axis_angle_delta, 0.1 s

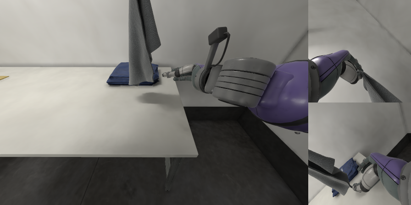R 558 -60 1011, 55 76 -33, 76 -63 -17, 44, tips 15 17 125, 21 76 125, 4 76 125, -12 77 122. L 694 63 1314, 67 -47 -58, -47 33 -82, 0, tips 14 -44 121, 21 -57 125, 4 -57 125, -13 -53 122. Base. Head 0 40. Camera 209 0 1168, 76 0 -64, 0 -100 0

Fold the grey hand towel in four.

right gripper: 4.4; thumb: 0.0 0.0 0.0; index: 0.0 0.0 0.0; middle: 0.0 0.0 0.0; ring: 0.0 0.0 0.0
left position: 0.0 0.0 0.0; thumb: 0.3 -1.1 -0.5; index: -0.1 1.0 -0.4; middle: 0.0 0.5 -0.2; ring: 0.0 0.0 0.0
base: 0.0 0.0 0.0
